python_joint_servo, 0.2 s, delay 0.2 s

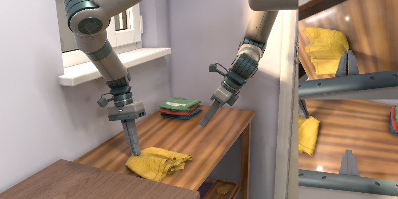R joints 24 27 -101 124 -15 -98 97, 316 -76 861, 56 0 -83, 0 -100 0, 0. L joints 67 20 -120 82 -97 58 -29, 481 139 807, -23 6 -97, 97 -11 -23, 3. Torso joints 942. Base. Camera -99 1024 1285, 48 -83 -27, -87 -49 -5
right.servo_j([0.413, 0.480, -1.758, 2.158, -0.264, -1.713, 1.699])
right.gripper.move(0.000)
left.servo_j([1.170, 0.357, -2.102, 1.431, -1.700, 1.016, -0.513])
left.gripper.move(0.003)
torso.move(0.942)
base.move(0.000, 0.000, 0.000)

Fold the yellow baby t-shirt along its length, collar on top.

right.servo_j([0.383, 0.476, -1.778, 2.189, -0.294, -1.752, 1.705])
left.servo_j([1.178, 0.297, -2.120, 1.398, -1.713, 1.049, -0.612])
left.gripper.move(0.006)
